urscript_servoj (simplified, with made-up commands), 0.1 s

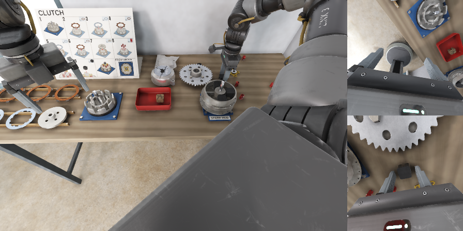R joints -40 118 3 90 -49 21 59, 414 -638 873, 0 0 -100, 78 -63 0, 52. L joints 142 -10 -138 91 -29 50 -163, 509 -6 1076, 0 0 -100, 0 -100 0, 110. Torso joints 682. Base. Camera 107 -48 1369, 45 -39 -80, -65 -76 0
right: servoj([-0.7053, 2.0638, 0.0605, 1.5779, -0.8613, 0.3663, 1.0234])
right: rq_move(133)
left: servoj([2.4725, -0.1832, -2.4060, 1.5800, -0.5039, 0.8726, -2.8437])
left: rq_move(0)
set_torso([0.682])
set_base([0.000, 0.000, 0.0000])

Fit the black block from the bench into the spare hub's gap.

right: servoj([-0.7118, 2.0602, 0.0624, 1.5787, -0.8560, 0.3605, 1.0245])
set_base([0.000, 0.000, 0.0001])
